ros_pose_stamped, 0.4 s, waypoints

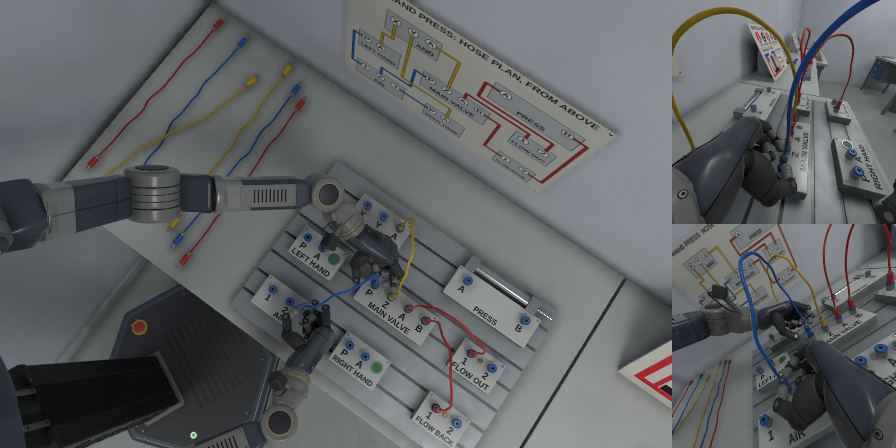R 401 -59 90, 12 90 -41, 98 -16 -7, 2, tips 17 34 106, 19 57 108, 7 45 63, -10 43 56, -22 41 51. L 551 -102 64, -35 -58 -74, -81 58 -7, 9, tips 18 -29 106, 18 -64 108, 6 -43 73, -10 -41 62, -22 -39 57. Base. Camera 423 -157 1237, 10 17 -98, 87 -50 0
right_pose: {position: {x: 0.4010, y: -0.0591, z: 0.0895}, orientation: {x: -0.653, y: -0.529, z: -0.392, w: 0.375}}
right_gripper: {position: 0.0023}
right_thumb: {thumb_x: 0.0175, thumb_y: 0.0338, thumb_z: 0.1064}
right_index: {index_x: 0.0187, index_y: 0.0573, index_z: 0.1081}
right_middle: {middle_x: 0.0068, middle_y: 0.0449, middle_z: 0.0633}
right_ring: {ring_x: -0.0097, ring_y: 0.0426, ring_z: 0.0559}
right_little: {little_x: -0.0220, little_y: 0.0411, little_z: 0.0509}
left_pose: {position: {x: 0.5511, y: -0.1019, z: 0.0644}, orientation: {x: 0.413, y: -0.835, z: 0.193, w: 0.308}}
left_gripper: {position: 0.0093}
left_thumb: {thumb_x: 0.0177, thumb_y: -0.0295, thumb_z: 0.1065}
left_index: {index_x: 0.0175, index_y: -0.0644, index_z: 0.1079}
left_middle: {middle_x: 0.0059, middle_y: -0.0431, middle_z: 0.0731}
left_ring: {ring_x: -0.0102, ring_y: -0.0407, ring_z: 0.0621}
left_little: {little_x: -0.0218, little_y: -0.0394, little_z: 0.0574}
base: {forward: 0.0000, left: 0.0000, turn_left: 0.000}

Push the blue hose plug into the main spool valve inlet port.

right_pose: {position: {x: 0.4011, y: -0.0591, z: 0.0895}, orientation: {x: -0.653, y: -0.529, z: -0.392, w: 0.374}}
right_gripper: {position: 0.0000}
right_thumb: {thumb_x: 0.0184, thumb_y: 0.0393, thumb_z: 0.1040}
right_index: {index_x: 0.0194, index_y: 0.0527, index_z: 0.1056}
right_middle: {middle_x: 0.0068, middle_y: 0.0448, middle_z: 0.0634}
right_ring: {ring_x: -0.0098, ring_y: 0.0428, ring_z: 0.0557}
right_little: {little_x: -0.0217, little_y: 0.0410, little_z: 0.0511}
left_pose: {position: {x: 0.5514, y: -0.1027, z: 0.0846}, orientation: {x: 0.422, y: -0.831, z: 0.172, w: 0.318}}
left_gripper: {position: 0.0021}
left_thumb: {thumb_x: 0.0176, thumb_y: -0.0343, thumb_z: 0.1063}
left_index: {index_x: 0.0185, index_y: -0.0574, index_z: 0.1081}
left_middle: {middle_x: 0.0057, middle_y: -0.0434, middle_z: 0.0736}
left_ring: {ring_x: -0.0102, ring_y: -0.0407, ring_z: 0.0658}
left_little: {little_x: -0.0215, little_y: -0.0392, little_z: 0.0588}
